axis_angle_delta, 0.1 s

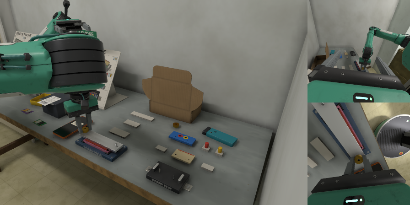R 509 -108 55, 0 0 -100, -100 -4 0, 25. L 605 174 380, -1 -100 -8, -100 1 -2, 110. Camera 317 -842 517, 52 73 -44, 82 -57 1

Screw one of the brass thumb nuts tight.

right position: -0.1 0.1 -0.1; rotation: 0.00 0.08 -1.00 1.2; gripper: 0.0
left position: 0.0 0.0 0.0
